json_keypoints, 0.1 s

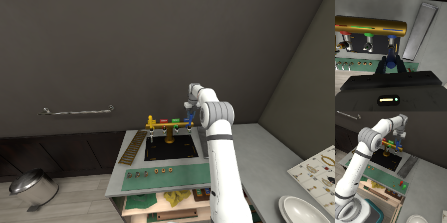R 733 79 320, 0 0 -100, 37 -93 0, 26. Base. Camera 13 162 806, 84 11 -53, 13 -99 0
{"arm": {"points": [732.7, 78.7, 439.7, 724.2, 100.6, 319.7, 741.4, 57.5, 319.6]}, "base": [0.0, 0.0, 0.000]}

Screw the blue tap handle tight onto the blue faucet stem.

{"arm": {"points": [732.5, 78.7, 439.3, 734.0, 89.1, 319.4, 731.3, 69.0, 319.3]}, "base": [0.1, 0.0, 0.000]}
